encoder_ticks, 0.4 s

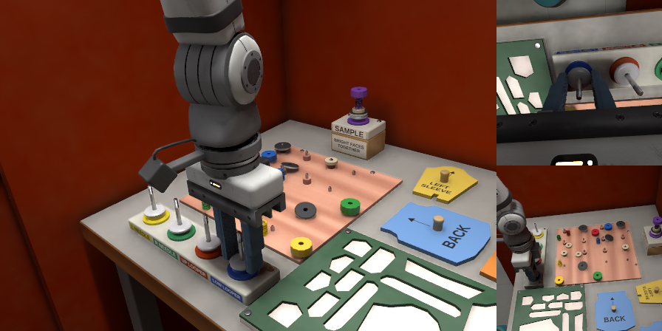R joints 17 32 134 -1 14 16, 416 -107 35, 0 0 -100, 52 85 0, 31. Torso joints 526. Base. Camera 7 -243 368, 86 25 -45, 23 -97 -9
2237,2414,3569,2041,2209,2226,31,526,0,0,2048

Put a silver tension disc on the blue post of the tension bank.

2240,2415,3568,2062,2212,2202,46,526,0,0,2048
